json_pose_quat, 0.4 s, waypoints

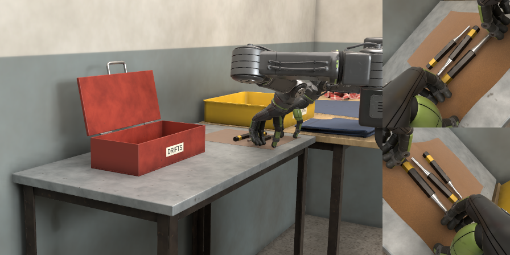R 429 -181 15, 0 0 -100, 97 26 0, 32, tips 15 23 124, 21 70 125, 4 70 125, -12 71 122, -27 73 109. L 426 -6 14, -1 0 -100, -97 26 1, 31, tips 15 -23 124, 21 -69 125, 4 -70 125, -12 -71 122, -27 -72 110. Base. Camera -322 1653 383, 52 -83 -18, -85 -53 1
{"right": {"position": [0.429, -0.181, 0.015], "rotation": [0.001, -0.608, -0.794, -0.001], "gripper": 0.032, "thumb": [0.015, 0.023, 0.124], "index": [0.021, 0.070, 0.125], "middle": [0.004, 0.070, 0.125], "ring": [-0.012, 0.071, 0.122], "little": [-0.027, 0.073, 0.109]}, "left": {"position": [0.426, -0.006, 0.014], "rotation": [0.004, 0.610, -0.792, -0.004], "gripper": 0.031, "thumb": [0.015, -0.023, 0.124], "index": [0.021, -0.069, 0.125], "middle": [0.004, -0.070, 0.125], "ring": [-0.012, -0.071, 0.122], "little": [-0.027, -0.072, 0.110]}, "base": [0.000, 0.000, 0.000]}

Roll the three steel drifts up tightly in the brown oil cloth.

{"right": {"position": [0.427, -0.181, 0.007], "rotation": [0.002, -0.609, -0.793, 0.000], "thumb": [0.015, 0.023, 0.125], "index": [0.021, 0.070, 0.126]}, "left": {"position": [0.424, -0.005, 0.006], "rotation": [0.004, 0.610, -0.792, -0.007], "gripper": 0.032, "thumb": [0.015, -0.025, 0.124], "index": [0.021, -0.071, 0.126], "middle": [0.004, -0.071, 0.125], "ring": [-0.012, -0.068, 0.122], "little": [-0.027, -0.071, 0.110]}}
